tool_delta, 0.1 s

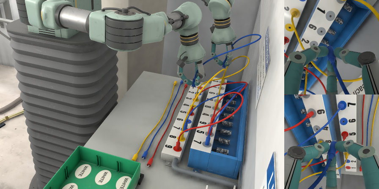R 208 502 934, 23 97 0, -49 12 86, 13, tips 0 -13 146, 14 8 146, -13 7 145. L 357 497 1098, 23 97 -5, 71 -13 69, 12, tips 0 13 146, 13 -8 147, -12 -6 146. Base. Camera 730, 2 52 85, 100 -4 0

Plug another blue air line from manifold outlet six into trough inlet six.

R505521563502496500497t500501500i498498499m501499500 L501485538498496496488t500499500i496502499m502501499 B500500500
